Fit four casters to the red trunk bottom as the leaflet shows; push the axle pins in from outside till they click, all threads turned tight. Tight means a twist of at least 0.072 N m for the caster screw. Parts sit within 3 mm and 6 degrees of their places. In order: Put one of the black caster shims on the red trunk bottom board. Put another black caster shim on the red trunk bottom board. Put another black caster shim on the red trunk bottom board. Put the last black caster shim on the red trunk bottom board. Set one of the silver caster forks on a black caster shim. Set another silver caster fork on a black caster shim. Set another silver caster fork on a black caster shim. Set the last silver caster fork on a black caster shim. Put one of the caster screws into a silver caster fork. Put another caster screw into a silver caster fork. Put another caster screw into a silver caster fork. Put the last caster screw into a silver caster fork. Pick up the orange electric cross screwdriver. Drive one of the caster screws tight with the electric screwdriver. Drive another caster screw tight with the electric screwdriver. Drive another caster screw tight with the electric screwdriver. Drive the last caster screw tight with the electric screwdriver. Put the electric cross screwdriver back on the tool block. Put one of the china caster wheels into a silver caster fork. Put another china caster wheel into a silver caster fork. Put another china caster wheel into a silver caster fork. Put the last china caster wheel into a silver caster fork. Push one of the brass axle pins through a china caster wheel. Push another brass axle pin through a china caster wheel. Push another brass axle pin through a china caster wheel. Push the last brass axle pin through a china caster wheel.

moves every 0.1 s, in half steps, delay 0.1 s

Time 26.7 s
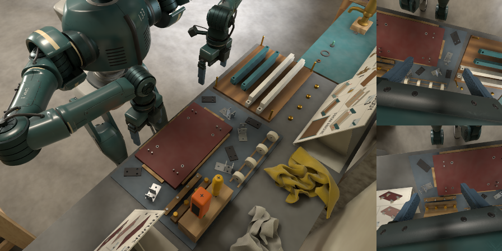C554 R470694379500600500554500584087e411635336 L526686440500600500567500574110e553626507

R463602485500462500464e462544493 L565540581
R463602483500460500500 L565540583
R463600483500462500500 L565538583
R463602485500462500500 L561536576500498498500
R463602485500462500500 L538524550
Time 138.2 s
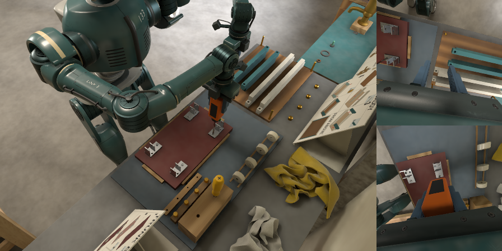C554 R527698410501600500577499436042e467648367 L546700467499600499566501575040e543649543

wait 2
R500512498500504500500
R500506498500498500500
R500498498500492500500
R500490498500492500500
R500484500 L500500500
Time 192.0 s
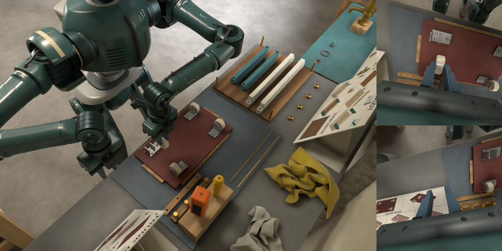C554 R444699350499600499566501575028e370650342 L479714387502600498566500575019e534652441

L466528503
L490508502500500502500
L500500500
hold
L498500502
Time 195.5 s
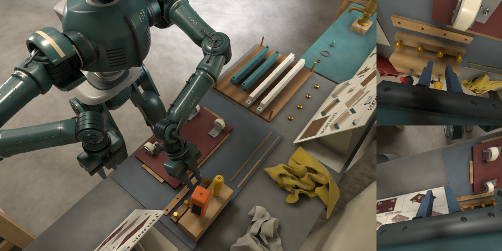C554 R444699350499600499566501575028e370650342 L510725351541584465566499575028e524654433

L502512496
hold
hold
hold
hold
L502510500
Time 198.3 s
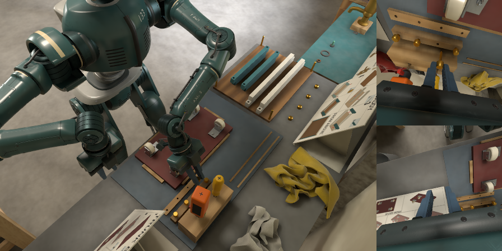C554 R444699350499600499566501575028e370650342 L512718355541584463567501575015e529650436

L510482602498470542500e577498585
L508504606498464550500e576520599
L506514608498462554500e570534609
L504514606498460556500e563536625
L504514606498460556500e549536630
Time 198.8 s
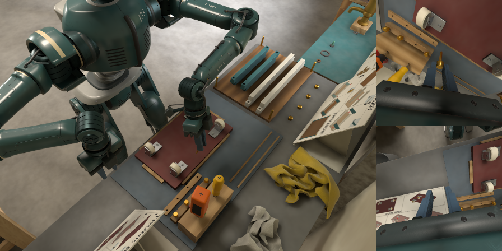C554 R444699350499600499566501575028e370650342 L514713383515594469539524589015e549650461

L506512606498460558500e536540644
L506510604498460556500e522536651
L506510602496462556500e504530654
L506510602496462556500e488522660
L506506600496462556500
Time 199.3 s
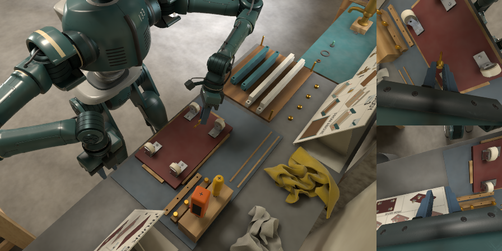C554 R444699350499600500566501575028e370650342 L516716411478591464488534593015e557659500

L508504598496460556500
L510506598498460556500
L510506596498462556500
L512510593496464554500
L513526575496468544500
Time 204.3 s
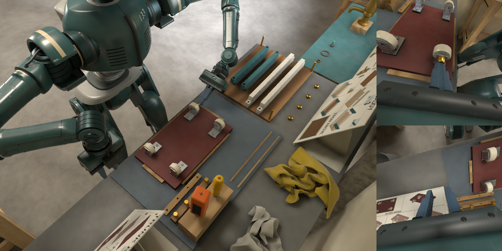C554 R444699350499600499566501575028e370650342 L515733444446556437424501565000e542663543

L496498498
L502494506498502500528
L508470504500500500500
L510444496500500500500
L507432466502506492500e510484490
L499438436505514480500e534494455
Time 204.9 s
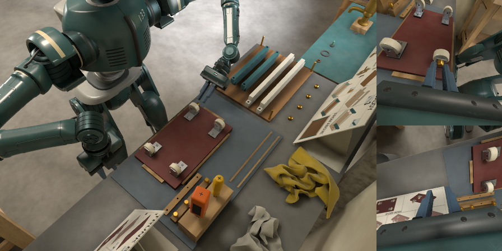C554 R444699350499600499566501575028e370650342 L516727444446555437425501566019e541660545

L495464418507524464500
L498490410510532450500
L502502408512534442500
L506506410512534440500
L505504412512536440500
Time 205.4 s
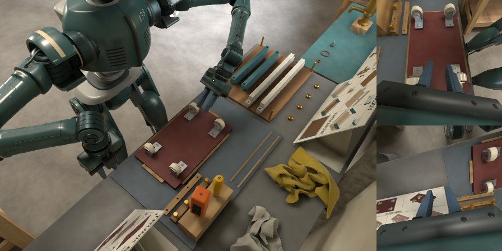C554 R444699350499600499566501575028e370650342 L516719422457578454446519582028e554660520

L506504410512536440500
L508504410512536440500
L508502410510536442500e478458349
L508500410510538442500e462458356
L508498408512538442500
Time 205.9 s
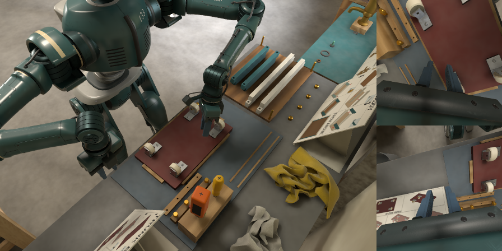C554 R444699350499600499566501575028e370650342 L518719397495596472492527596028e556652478

L508498408512536442500
L508498406510536442500
L506506406510534444500
L506518410510532450500
L503540430507520470500e432522435
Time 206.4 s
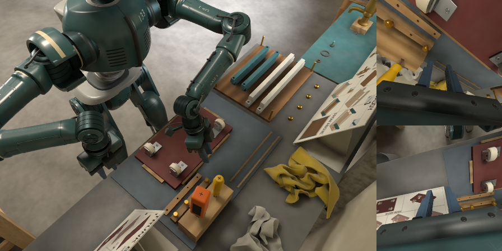C554 R444699350499600499566501575028e370650342 L519719371539589477536508593028e537646444

L500554454502508488500
L499540478
L500518496500502500500
hold
hold
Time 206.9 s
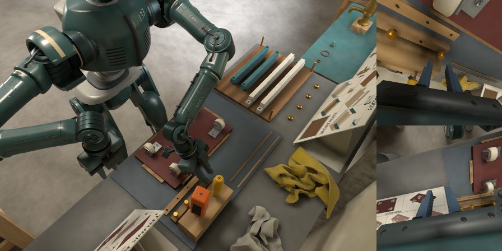C554 R444699350499600499566501575028e370649342 L520727360550583476545499589028e526651434

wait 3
L498502500
hold
L500502500
hold
hold
L502508500
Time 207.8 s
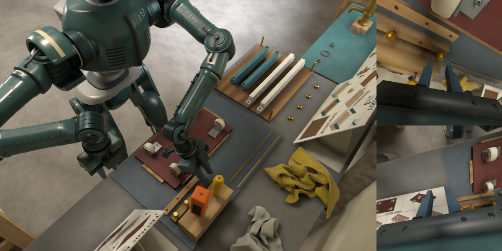C554 R444699350499600499566501575028e370649342 L520728360549584476545499589028e526652434

L502518498
L502526498500500502500
L500528500
L500518502
hold
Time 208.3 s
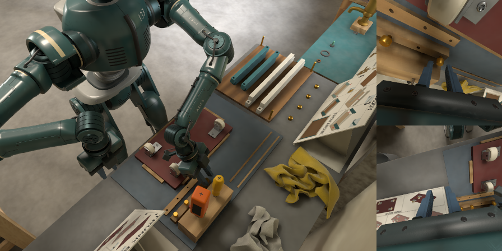C554 R444699350499600499566501575028e370649342 L520733360548584476545500589028e526655434

hold
L500500500500500500480
hold
hold
hold
hold
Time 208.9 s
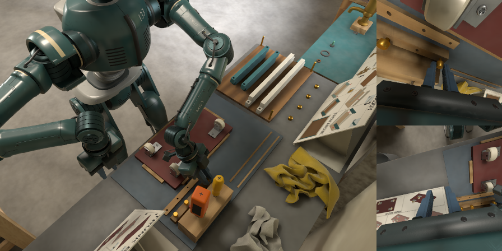C554 R444699350499600499566501575028e370649342 L520734360548584476545500589016e526656434

hold
hold
hold
hold
L500498498
hold
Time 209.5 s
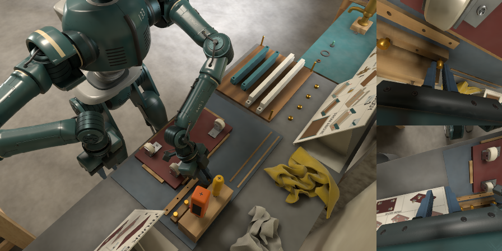C554 R444699350499600499566501575028e370649342 L520734360548584476545500589015e525656434

hold
hold
L500484500
L500468500
L500462500
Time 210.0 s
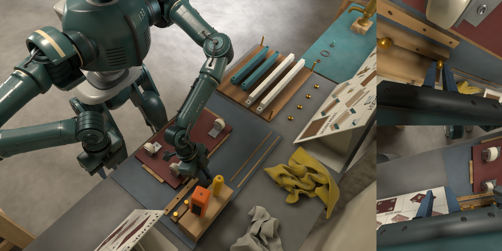C554 R444699350499600499566501575028e370649342 L520732360549584476545500589015e526655434

Re500502500 L502460504e506470504
L511442524e525452521
L520428551500496504500e544444540
L525436573497488518500e567454569
L529458585493478534500e580472593
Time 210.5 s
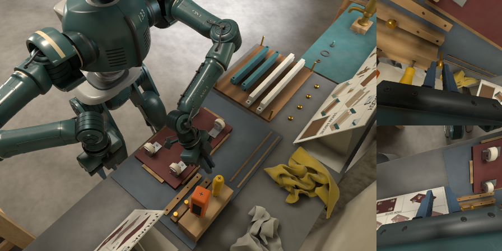C554 R444699350499600499566501575028e370650342 L522718365548584476544501590015e532644439

L529486587490470548500
L523506583490466556500
L521514581490464560500
L523514581490462560500
L523512579490462560500
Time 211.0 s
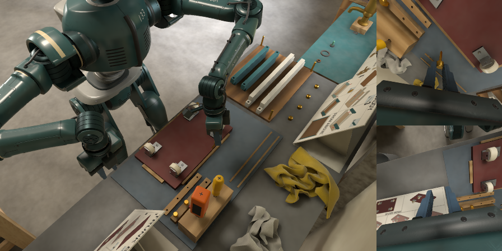C554 R444699350499600499566501575028e370650342 L529714388514596476513522597015e552645468

L521512577488464560500e523536629
L523510575488464558500
L525508575488464558500
L525506575488466558500
L525504573488466556500
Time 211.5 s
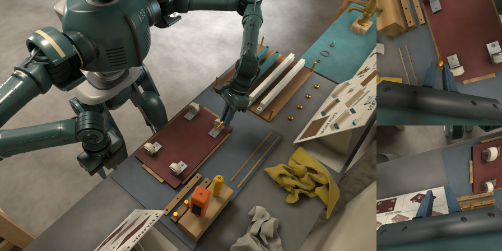C554 R444699350499600499566501575028e370650342 L536717409472588463465526590015e557656504

L527506573488464558500
L529510571490464558500
L526526557490470550500
L518546539493478538500
L507564514495486522500
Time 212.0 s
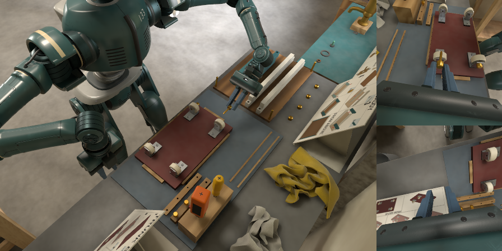C554 R444699350499600499566501575028e370650342 L543720429447562441429507570015e550663529

L498566494
L494542492
L498514498
hold
hold
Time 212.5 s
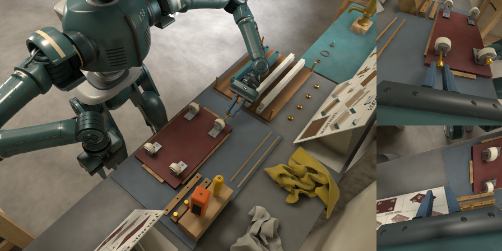C554 R444699350499600499566501575028e370650342 L543733430445555437425501566015e549669528

L498500498
L494500496500502502500
L490500492498504502500
L488500490e504498490
L488500490
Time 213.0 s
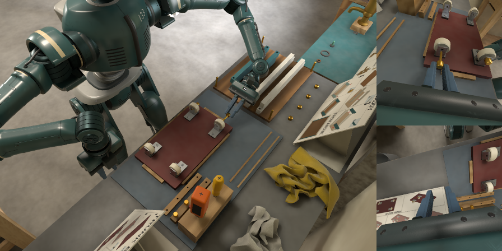C554 R444699350499600499566501575028e370650342 L542733429444554437426501567015e549670527

L489500486
L487500485
L487500485
L487500485
L488500488
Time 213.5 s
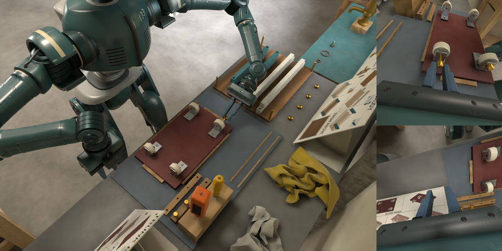C554 R444699350499600499566501575028e370649342 L539733426444554437426501567015e550670525

hold
hold
L496500496500500500510
L496500496500500500506
L498500498
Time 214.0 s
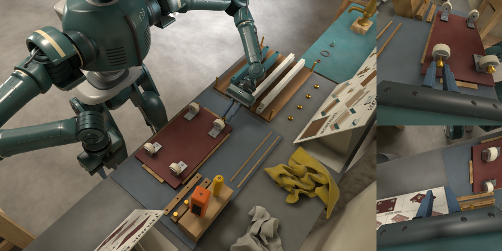C554 R444699350499600499566501575028e370649342 L538733424444554437426501567020e550670524

hold
L502500504
L512502512502498500500
L519504521
L515502519500498498500
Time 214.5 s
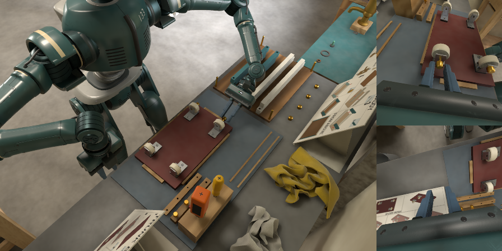C554 R444699350499600499566501575028e370649342 L539733425445555437425501567021e550670525

L508500508
hold
hold
L500500500500500502479
hold
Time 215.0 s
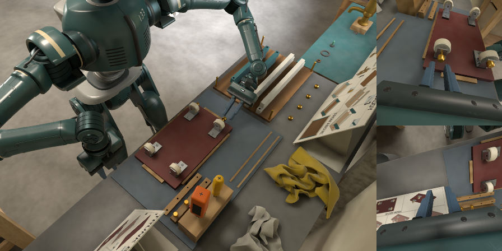C554 R444699350499600499566501575028e370649342 L541733427446555437425501566021e550669526

hold
hold
hold
L494500494
L488500488
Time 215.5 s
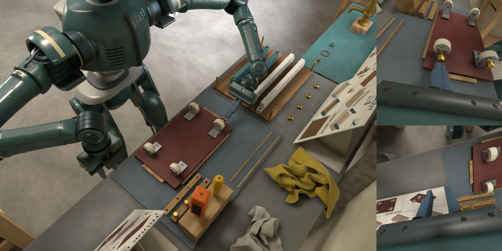C554 R444699350499600499566501575028e370649342 L541733427445555437425501566000e550670526

L485500483
L483500481500500500500
L477498477
L473498473
hold
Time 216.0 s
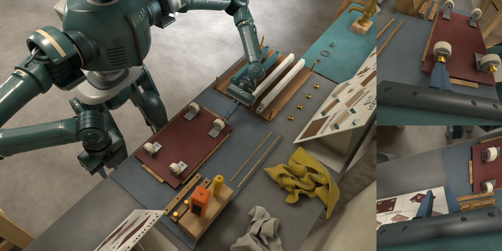C554 R444699350499600499566501575028e370649342 L539734425446556437424501565000e550670525

L486498487
hold
hold
hold
R537524481490510492496 L494498498
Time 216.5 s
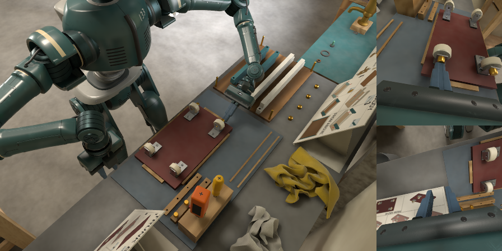C554 R444699350499600499566501575028e370649342 L538734424446556437424501565000e550670524

R575546467481518483500 L502494508498504500540
R590554461477520481500 L509478518500508496540
R592552464475522481500 L513458531500514490540
R590552463475522481500e569514481 L506454542501530478540
R590552463475520479500 L502462550503544466532
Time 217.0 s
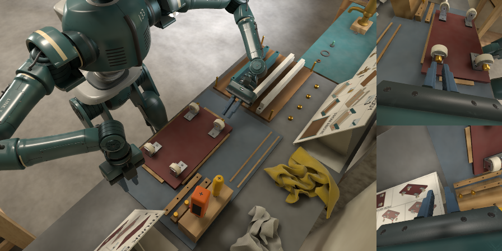C554 R461710342510598482577504564024e383653337 L539729427444558440429504570018e550667527

R592550462475520479500 L502468552504550460500e504464506
R590550463475522481500 L502468554504552460500
R590550463475522479500 L504466554504552460500
R583546465477520481500 L506466556504552460500
R551528478484512487500 L506468554505552462500
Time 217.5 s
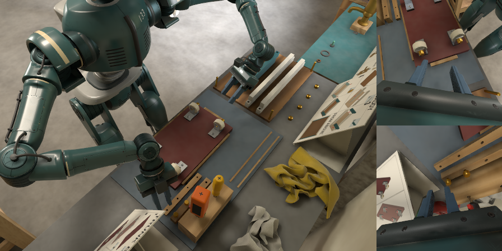C554 R486724332520588457589503546024e405661335 L541719442448579467471520594050e550659531

L508468552505552462500
R502500498 L508464552504552460500
L508464552504552460500
L510466550504552460500
L512466551503550462500
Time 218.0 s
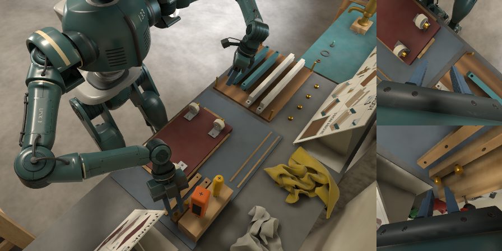C554 R492727329522584450591501542024e411664336 L543709456471595491527517595050e548653536

L512464549503550462500
L510464544503548464500
L505478528503530478500
L502494508502510492500
hold
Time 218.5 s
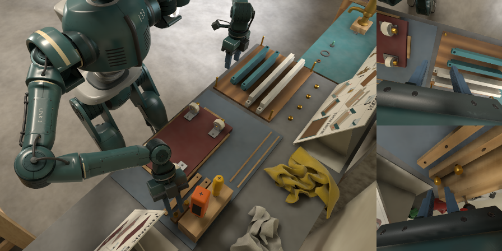C554 R492727329522584450591501542024e411664336 L546700468501600499566500575050e543651543

hold
R500508498
R500518498
R500526498
R500528500
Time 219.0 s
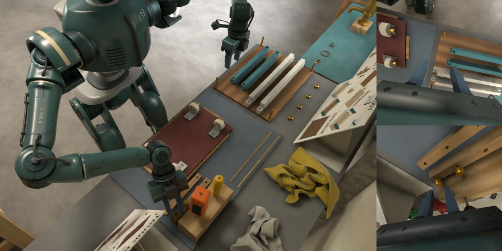C554 R492729329522584450591501542024e411665336 L546700468502600500566499575050e543651543

R500518500502500500500
hold
R502500500500500500500
R500500500500500500485
hold
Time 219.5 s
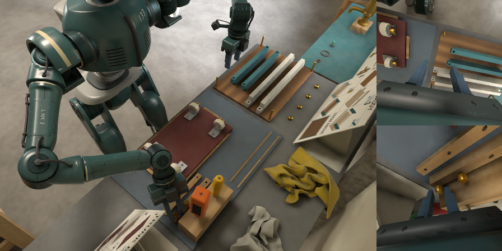C554 R492733329522584450591501542024e411666336 L546700468501600500566499575050e543651543

hold
hold
hold
hold
R500484500
R500468500
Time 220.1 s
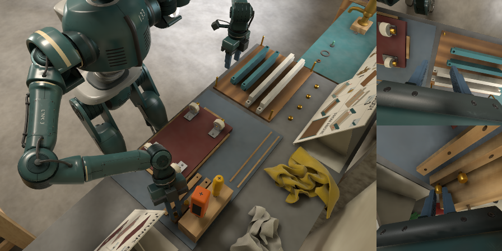C554 R492733329522584451591501542015e411666336 L546700468501600500566499575050e543651543

R500462500 L500500502
R498466504502502500500
R481472523516510499500
R464478545532518495500
R456494556544524494500
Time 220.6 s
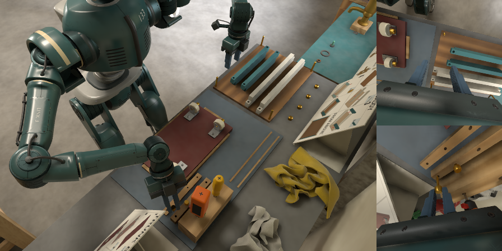C554 R490724332521588457593496537015e409663335 L546700468501600500566499575050e543651543

R454510558554530494500
R456516560558532492500
R460514560558532492500
R460514560558532492500
R460512558560532492500
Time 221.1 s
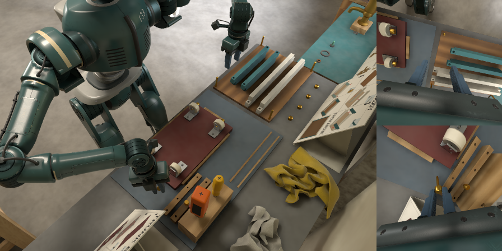C554 R478726349522598499598478502015e395664336 L546700468501600500566499575050e543651543

R460510558558530492500e435498513
R462508559558530492500
R462508559558532492500
R462508557558532492500
R462506555558532492500
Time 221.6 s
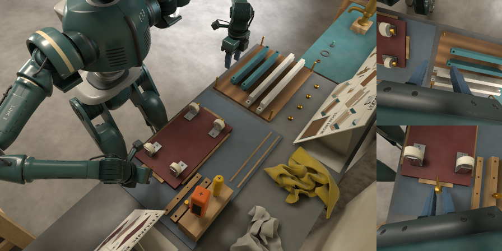C554 R467729365536583542590481461015e377664340 L546700468501600500566499575050e543651543

R462506555556530492500
R464512551550528492500
R468518543542522494500
R483512523524512497500
R496504508
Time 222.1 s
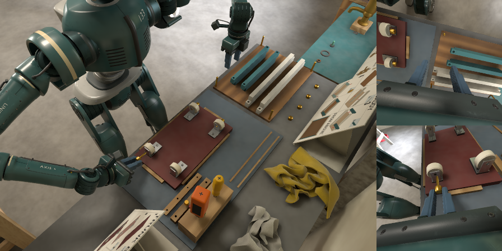C554 R458732378554556563576499435015e364664346 L546700468501600500566499575050e543651543

hold
R500500500500500500500
hold
hold
R502500502502498498500
R504500502502496498500
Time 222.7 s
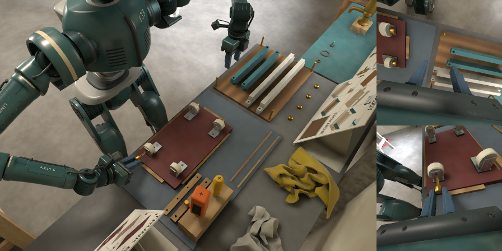C554 R458732378555555563575500434015e364664347 L546700468501600500566499575050e543651543

R506500506
R508498510
R511500514
R513500515
R513498515
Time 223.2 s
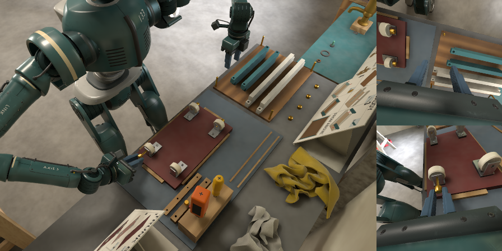C554 R460732381554554564576500435015e365665346 L546700468501600500566499575050e543651543

R513498515
R512498512
hold
hold
R502500504502500498510
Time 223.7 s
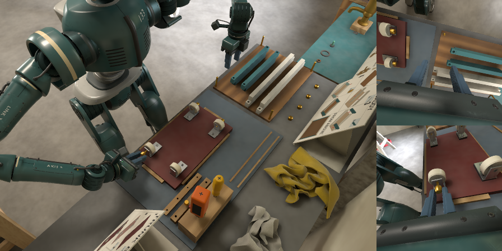C554 R462732383554554564576500435015e367667345 L546700468501600500566499575050e543651543

R502500504502500498506
R502500500500500500500
R492502490498502502500
R483504479498504502500
R483502481
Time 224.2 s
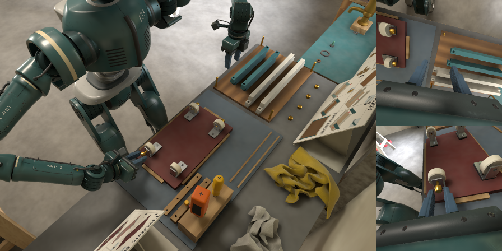C554 R461732382555555564576500435021e367666345 L546700468501600500566499575050e543651543

R492500490
hold
hold
R500500502500500500479
hold
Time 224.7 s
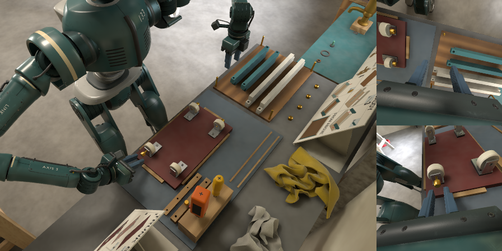C554 R460733380555555563575500434021e365665346 L546700468501600500566499575050e543651543

hold
hold
hold
R504500504
R510500510
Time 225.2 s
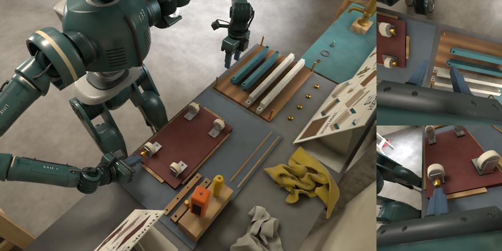C554 R460733380555555563575500434000e365665346 L546700468501600500566499575050e543651543

R513500517
R515500517
R519498523
R519498527
R515498523
